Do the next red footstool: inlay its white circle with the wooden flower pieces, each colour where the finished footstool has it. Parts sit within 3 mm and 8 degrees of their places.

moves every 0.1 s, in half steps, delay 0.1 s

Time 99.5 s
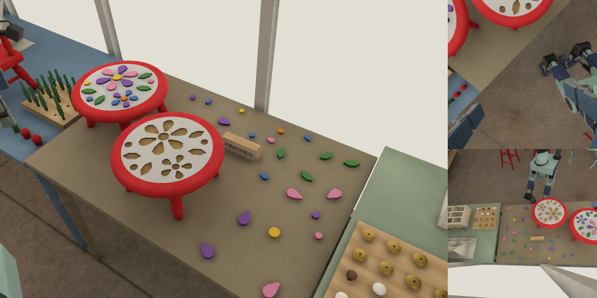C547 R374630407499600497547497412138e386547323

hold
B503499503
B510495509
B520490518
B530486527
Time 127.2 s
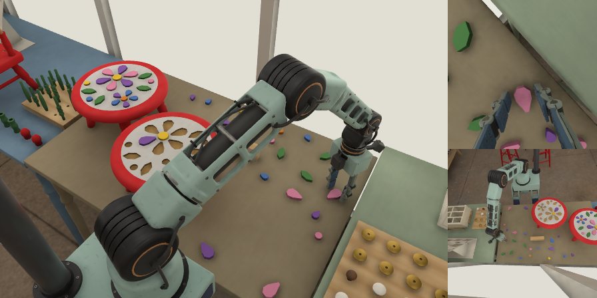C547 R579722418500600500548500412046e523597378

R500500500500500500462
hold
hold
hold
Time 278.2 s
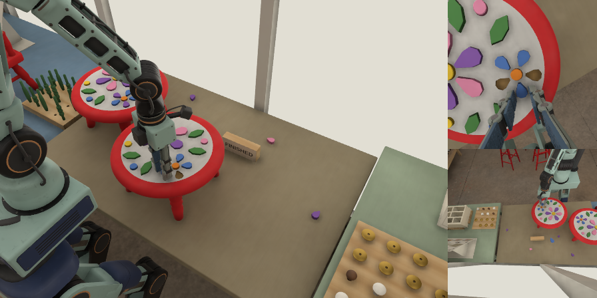C547 R453684407500600500563500423026e399546393

R515474499500500500509
R544466497
R574468494
R594480492e546516548
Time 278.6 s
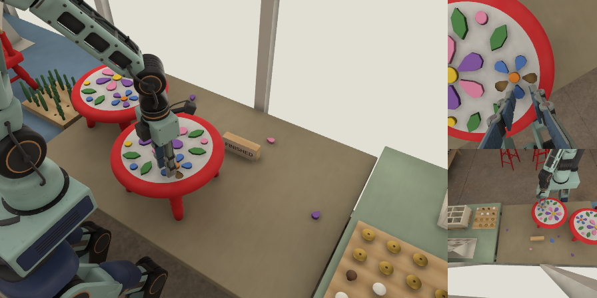C547 R458679406500600500563500423034e398546392

R603490489e561524558
R606494490
R609496491
R607500492
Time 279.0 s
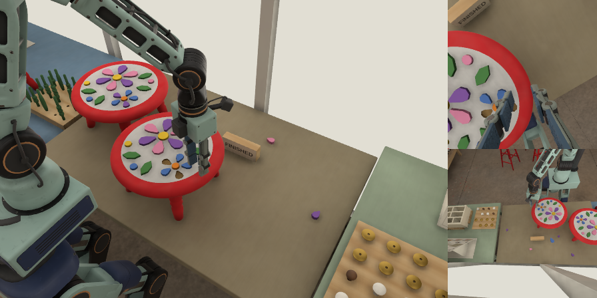C547 R483675404499600500563501423035e416553405

R606506490
R606512490
R606518490
R603526492
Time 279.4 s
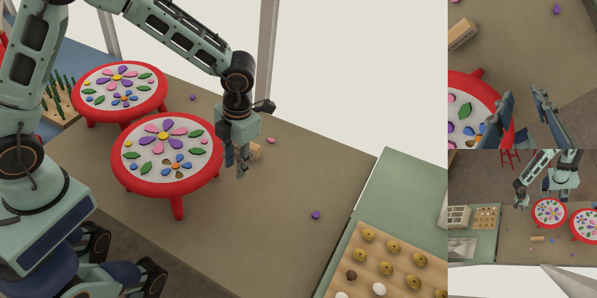C547 R507677402499600500563501423035e434565409

R600536491500500496500
R597546491
R591554492
R585564493
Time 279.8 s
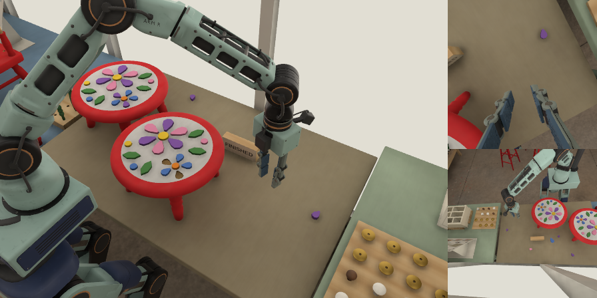C547 R528686400499600500564500423035e452581408

R579572494
R577576495
R574578494
R568576495
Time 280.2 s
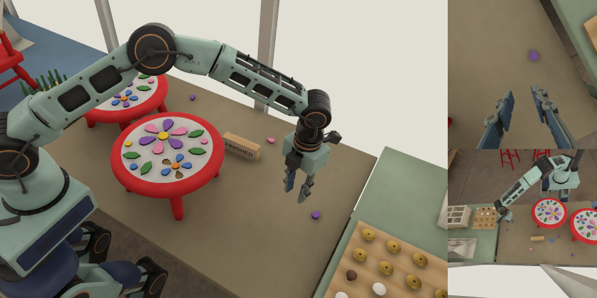C547 R546702399499600500564500423035e466604404

R562570496
R548554497
R533540498501502497500
R516526500
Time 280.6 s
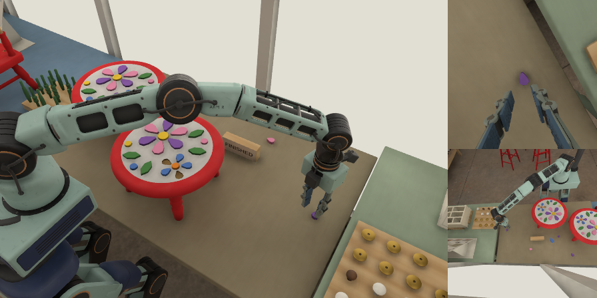C547 R556714398499600500564500423035e472621398

R505516502
hold
hold
hold
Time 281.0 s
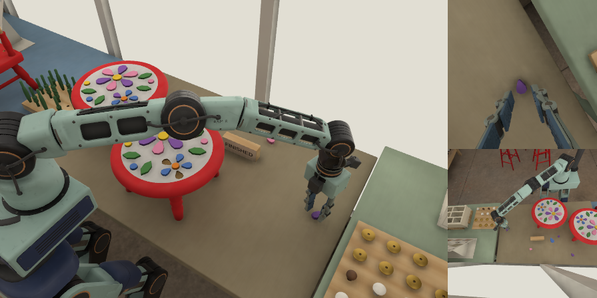C547 R559718398500600500563500422035e473627396

R501512502
R502524504
R503520501500498500500
R502508499
